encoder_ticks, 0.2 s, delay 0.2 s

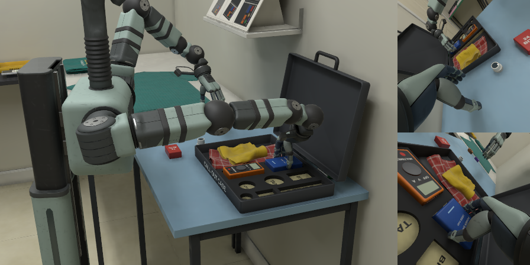R joints 99 -9 41 25 12 -79 -100, 584 36 848, -7 -2 -100, -29 96 0, 59, tips 12 6 105, 17 78 107, 3 77 105, -11 76 102. L joints 170 28 -41 115 -32 -42 -80, 383 369 924, 0 -1 -100, -57 82 -1, 66, tips 13 0 105, 17 -79 105, 3 -79 105, -11 -79 102. Torso joints 613. Base. Camera 258 -1296 1484, 5 93 -37, 100 -6 -2
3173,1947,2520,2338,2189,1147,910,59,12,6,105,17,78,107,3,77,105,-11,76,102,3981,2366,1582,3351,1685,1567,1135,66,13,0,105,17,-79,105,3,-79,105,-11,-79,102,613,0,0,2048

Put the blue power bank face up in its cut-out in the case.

3190,1960,2530,2380,2201,1169,902,44,11,32,101,17,70,108,4,64,104,-10,70,102,3982,2366,1581,3352,1685,1567,1135,66,12,0,105,17,-79,105,3,-79,106,-11,-79,102,613,0,0,2048
